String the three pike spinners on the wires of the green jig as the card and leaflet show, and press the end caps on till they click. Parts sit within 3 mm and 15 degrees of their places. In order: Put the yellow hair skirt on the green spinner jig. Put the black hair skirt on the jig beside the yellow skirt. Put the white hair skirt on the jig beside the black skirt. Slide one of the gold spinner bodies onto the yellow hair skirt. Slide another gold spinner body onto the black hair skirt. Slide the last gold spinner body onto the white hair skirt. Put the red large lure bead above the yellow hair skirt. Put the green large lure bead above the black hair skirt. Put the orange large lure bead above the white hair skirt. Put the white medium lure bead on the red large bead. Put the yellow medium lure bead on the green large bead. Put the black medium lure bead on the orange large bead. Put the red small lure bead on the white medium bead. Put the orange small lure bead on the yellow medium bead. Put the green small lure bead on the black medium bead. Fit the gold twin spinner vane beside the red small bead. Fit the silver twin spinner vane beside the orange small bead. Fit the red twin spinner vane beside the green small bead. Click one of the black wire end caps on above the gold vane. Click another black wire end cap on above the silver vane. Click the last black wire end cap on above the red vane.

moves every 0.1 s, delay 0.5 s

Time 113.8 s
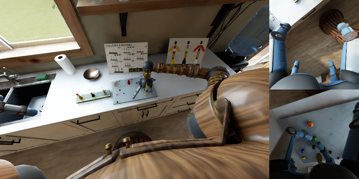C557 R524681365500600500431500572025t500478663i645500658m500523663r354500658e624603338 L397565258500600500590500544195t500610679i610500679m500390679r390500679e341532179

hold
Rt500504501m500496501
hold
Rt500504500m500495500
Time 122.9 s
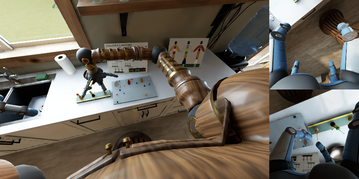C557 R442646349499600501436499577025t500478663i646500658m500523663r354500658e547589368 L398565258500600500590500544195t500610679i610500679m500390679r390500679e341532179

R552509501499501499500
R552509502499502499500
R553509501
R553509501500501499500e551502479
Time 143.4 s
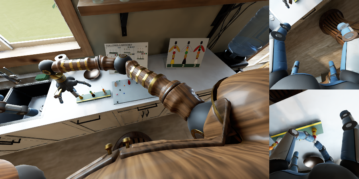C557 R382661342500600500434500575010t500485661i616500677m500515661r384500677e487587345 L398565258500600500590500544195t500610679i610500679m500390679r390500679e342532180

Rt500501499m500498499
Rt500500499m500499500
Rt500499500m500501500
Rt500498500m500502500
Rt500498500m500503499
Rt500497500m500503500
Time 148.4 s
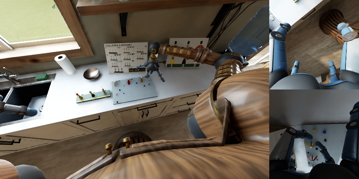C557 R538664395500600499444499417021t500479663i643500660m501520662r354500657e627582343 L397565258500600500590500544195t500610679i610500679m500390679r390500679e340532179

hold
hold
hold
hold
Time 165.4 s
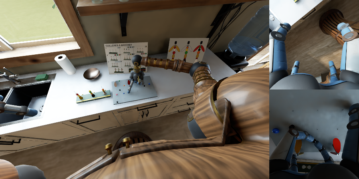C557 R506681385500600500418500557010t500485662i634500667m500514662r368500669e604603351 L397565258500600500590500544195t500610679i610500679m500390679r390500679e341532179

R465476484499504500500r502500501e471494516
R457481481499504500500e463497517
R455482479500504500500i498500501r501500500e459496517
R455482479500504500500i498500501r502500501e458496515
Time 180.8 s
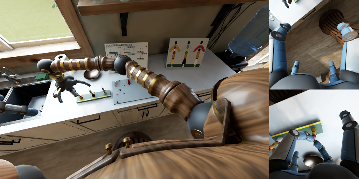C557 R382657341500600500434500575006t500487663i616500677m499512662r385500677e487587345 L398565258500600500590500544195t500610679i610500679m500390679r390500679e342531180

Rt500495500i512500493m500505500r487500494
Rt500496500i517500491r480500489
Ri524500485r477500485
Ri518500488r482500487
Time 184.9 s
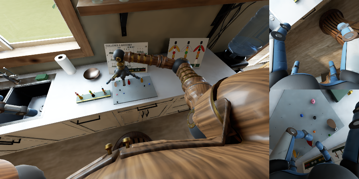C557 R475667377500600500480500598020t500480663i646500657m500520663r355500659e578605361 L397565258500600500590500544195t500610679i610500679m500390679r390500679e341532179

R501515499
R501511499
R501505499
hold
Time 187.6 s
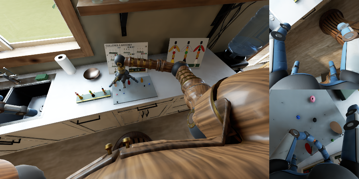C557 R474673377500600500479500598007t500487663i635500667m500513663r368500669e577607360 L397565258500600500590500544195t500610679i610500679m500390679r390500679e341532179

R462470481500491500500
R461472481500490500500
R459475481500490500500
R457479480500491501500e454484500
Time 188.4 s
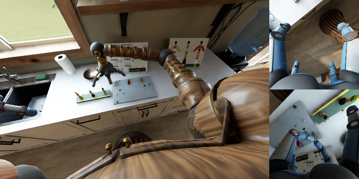C557 R444645364501600500454501589006t500487662i631500668m500513663r369500669e546591368 L398565258500600500590500544195t500610679i610500679m500390679r390500679e341532179

R466502483501493501500m500496497
R472504486500494501500i498500502r502500501
R478507489500495501500i495500503m500495496r504500503
R484510492i494500504m500496497r506500504
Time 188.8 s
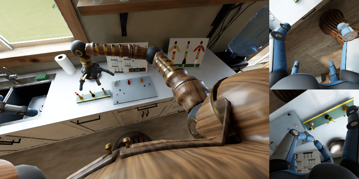C557 R424640355501600499442501582006t500487662i631500669m500513663r369500669e526585365 L398565258500600500590500544195t500610679i610500679m500390679r390500679e342532179

R491510494500499501500i496500502r504500503e490502495
R498508497i501500500m501498499r501500500
R501505499i503500498m501497498r497500498
R502503499i504500498r496500497
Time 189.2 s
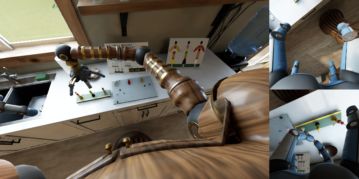C557 R410642349501600500435501576006t500487662i630500670m500513662r371500670e513585361 L398565258500600500590500544195t500610679i610500679m500390679r390500679e342531179

Ri503500498m500497498r496500498
R501499500m499497498r497500498
hold
hold
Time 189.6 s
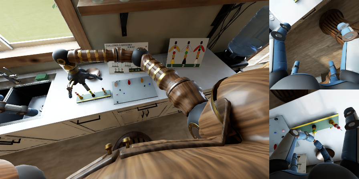C557 R407647347501600500434501575006t500487663i628500671m501513662r374500672e510586360 L398565258500600500590500544195t500610679i610500679m500390679r390500679e342532179

hold
R502503499
R502506499
R502508499
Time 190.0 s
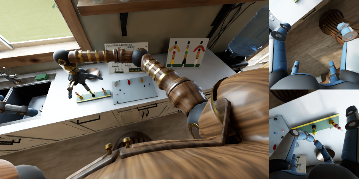C557 R407647347500600500434501575006t500487663i631500669m501513662r369500669e510586360 L398565258500600500590500544195t500610679i610500679m500390679r390500679e342532179

R502508500
R502511500
R501515499
R501515499
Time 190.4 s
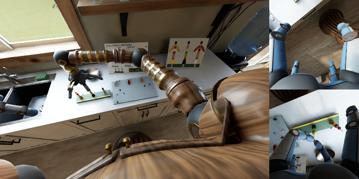C557 R407648347500600500434501575006t500487663i631500669m500513662r369500669e511587359 L398565258500600500590500544195t500610679i610500679m500390679r390500679e342532179

R501511499
R502505499
hold
hold
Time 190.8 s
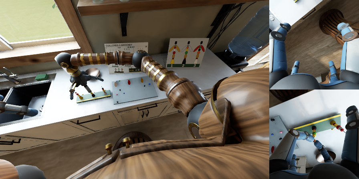C557 R407654347501600499434501575006t500487663i631500669m500513662r369500669e511590359 L398565258500600500590500544195t500610679i610500679m500390679r390500679e342532179

hold
hold
Rt500501499m500499499
Rt500501500m500499500
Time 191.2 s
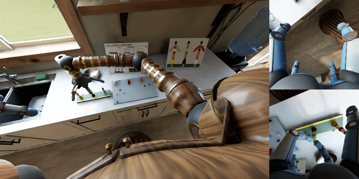C557 R407657347500600500434501575006t500487663i631500669m500513662r369500669e511592358 L398565258500600500590500544195t500610679i610500679m500390679r390500679e342532179

Rt500499500m500501500
Rt500498500m500502500
Rt500497499m500503499
Rt500497500m500503500
Rt500496500i506500496m500505500r494500496
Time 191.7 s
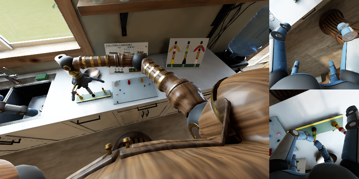C557 R407657347500600500434501575007t500487663i631500669m500513663r369500669e511592358 L398565258500600500590500544195t500610679i610500679m500390679r390500679e342532179

Ri510500492r490500493
Ri512500491r488500491
Rt500499500i509500493r491500493
R501494499i506500495r494500495e498493501
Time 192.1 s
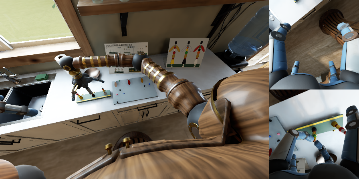C557 R407657347500600500434501575011t500484662i631500669m500515662r369500669e511592358 L398565258500600500590500544195t500610679i610500679m500390679r390500679e342532179

R501485499
R502475500i502500498
R504470502r499500499
R510474507
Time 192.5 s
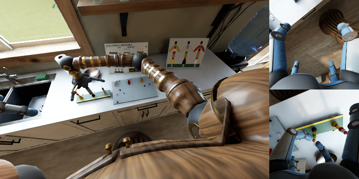C557 R407657347500600500434501575019t500481663i641500661m500519663r359500662e511592358 L398565258500600500590500544195t500610679i610500679m500390679r390500679e342532179

R519484514
R528495521e524498510
R535504527500500500500e532501511
R539509531e537505510
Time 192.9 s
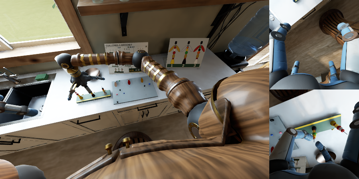C557 R408650348500600500434500575020t500481663i645500658m500520663r355500658e511587360 L398565258500600500590500544195t500610679i610500679m500390679r390500679e342532179

R541511531500501500500e537508508
R540512531500504500500e536509506
R539513531500508499500e535508504
R539514531500511499500
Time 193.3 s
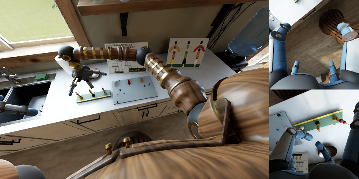C557 R417644355500600500434500575020t500481663i646500658m500520663r354500658e523586364 L398565258500600500590500544195t500610679i610500679m500390679r390500679e342531180

R539514530500512500500
R537514528500512500500
R534513526500511499500e525506499
R529513522501509499500e521504499
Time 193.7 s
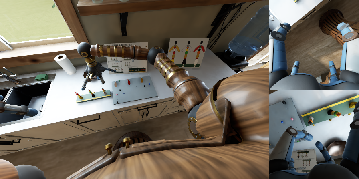C557 R434650369499600500437500578020t500481663i646500658m500520663r354500658e540590367 L398565258500600500590500544195t500610679i610500679m500390679r390500679e341532179

R524512519501507500500e517505498
R520512515500506500500
R516511511500505500500
R510511506
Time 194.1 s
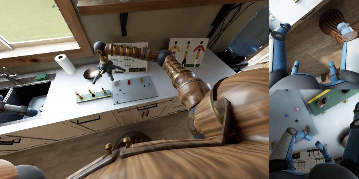C557 R450657382500600499452500588020t500481663i646500658m500520663r354500658e555594367 L398565258500600500590500544195t500610679i610500679m500390679r390500679e341532179

R505508503
R502505500
hold
hold
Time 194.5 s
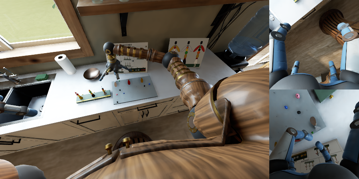C557 R460662391500600499462500592020t500481663i646500658m500520663r354500658e562598366 L398565258500600500590500544195t500610679i610500679m500390679r390500679e341532179

hold
hold
hold
R502507499
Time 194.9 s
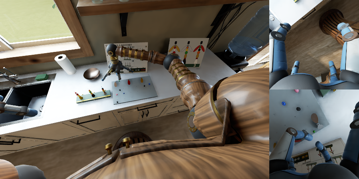C557 R461666392500600500463500593020t500481663i646500658m500520663r354500658e562599365 L398565258500600500590500544195t500610679i610500679m500390679r390500679e341532179

R502515499
R501524499e497509497
R501528500
R502525500
R502520499
R501515499
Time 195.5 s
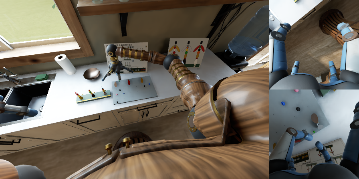C557 R462668392500600500463500593020t500481663i646500658m500520663r354500658e562601364 L398565258500600500590500544195t500610679i610500679m500390679r390500679e341532179

R501511499
hold
hold
R501500500
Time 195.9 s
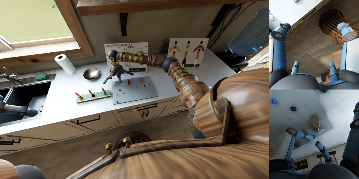C557 R462680392500600499463501593020t500481663i646500658m500520663r354500658e562606362 L398565258500600500590500544195t500610679i610500679m500390679r390500679e341532179

Rt500499501
hold
Rm499501501
hold
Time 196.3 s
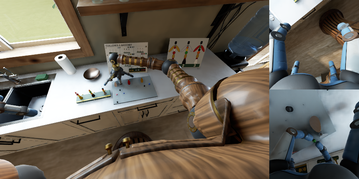C557 R462684392500600500463500593019t500481662i646500658m500519662r354500658e561607362 L398565258500600500590500544195t500610679i610500679m500390679r390500679e341532179

hold
Rt500504501m500496501
hold
Rt500505500m500495500
Rt500505500m500495500
Rt500505500m500495500
Rt500502500m500498500
Rt500500499i499500501m500498498r501500501
Rt500502497i492500506m500495495r507500506
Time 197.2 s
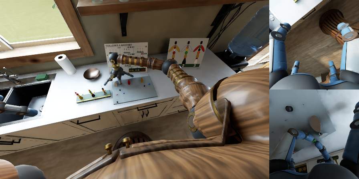C557 R461683392500600500463500593011t500485663i646500658m500516663r354500658e561607362 L398565258500600500590500544195t500610679i610500679m500390679r390500679e341532179

R502499498
R502495499t500503498i492500506m500494497r508500506
R501491499i492500506r508500506
R501490499i492500505m500495498r508500506
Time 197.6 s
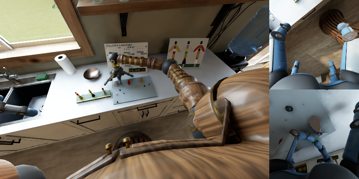C557 R461683392500600500463500593007t500487663i646500658m500514663r354500658e561607362 L398565258500600500590500544195t500610679i610500679m500390679r390500679e341532179

R501488499i492500505m500495497r508500505e498492504
R501484500t500504498i492500505r508500505e499489505
R499477498i493500504r508500505
R496468493500498500500i493500504r508500505
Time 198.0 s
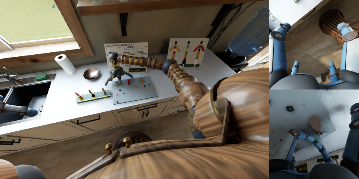C557 R462682392500600500463500593006t500487662i636500665m500513662r363500665e562607362 L398565258500600500590500544195t500610679i610500679m500390679r390500679e341532179

R490465483500495500500i493500504r509500505
R483468474500493500500e485485506
R477473467500492499500i494500503e479486505
R475474466500491499500i494500503r503500501e475488504
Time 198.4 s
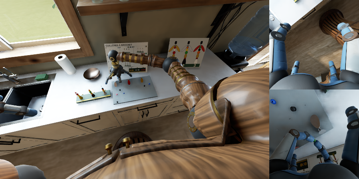C557 R461674392500600500463500593005t500488662i627500671m500513662r373500671e562603364 L398565258500600500590500544195t500610679i610500679m500390679r390500679e341532179

R475475465499490500500e475489503
R476475465499491500500r503500501e475490502
R478477467499492500500e473490501
R480480470499492500500e476489501
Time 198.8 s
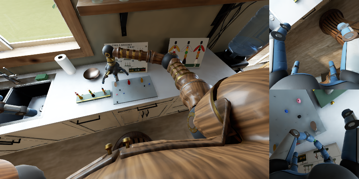C557 R454661382500600501454499589005t500488663i620500675m500513662r381500676e557596366 L397565258500600500590500544195t500610679i610500679m500390679r390500679e341532179

R482483473500493500500
R483487476500494500500
R486493480499495501500
R490499484
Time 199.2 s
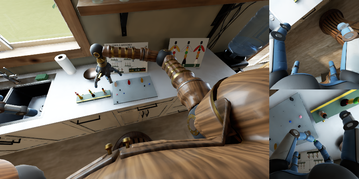C557 R443650367500600500442500582005t500488663i615500677m500513662r384500677e546592367 L398565258500600500590500544195t500610679i610500679m500390679r390500679e341532179

R494503489500499500500
R498506494
R501505498
hold
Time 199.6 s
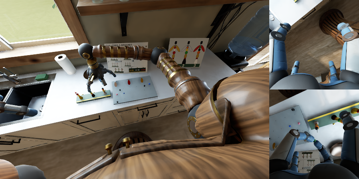C557 R435644356500600500434500576005t500488663i615500677m500513662r384500677e537589367 L398565258500600500590500544195t500610679i610500679m500390679r390500679e342532179

hold
hold
hold
hold
